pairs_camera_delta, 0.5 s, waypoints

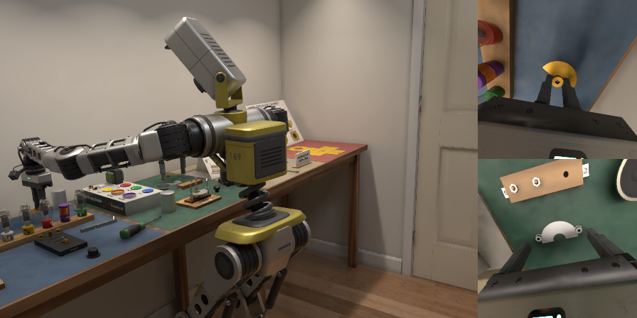R -289 68 1900, 5 98 22, -60 20 -77, 110. L -684 164 1476, 4 98 21, -82 -8 57, 20. Base. Camera 501, -4 -98 -21

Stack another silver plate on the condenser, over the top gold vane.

R: position x=+0 y=+21 z=+2 rotation rx=-0.1 ry=+0.0 rz=+0.0 | L: position x=+8 y=-60 z=-7 rotation rx=+0.2 ry=-2.3 rz=-1.2 grip=-8 | base forward=+0 left=+0 turn_left=+0.0
